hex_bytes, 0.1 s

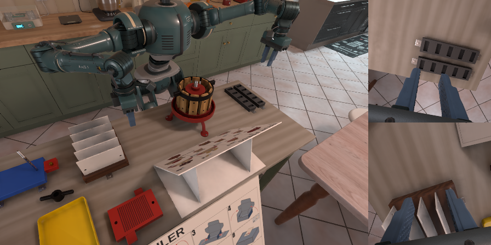R -168 474 478, 0 100 1, 41 1 -91, 46. L 404 386 797, -2 100 -1, -52 -1 85, 28. Base. Camera 677, 4 71 70, 100 -6 0

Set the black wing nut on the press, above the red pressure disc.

6D285A83A7F87FF81695B800800800800800800BFB800800800
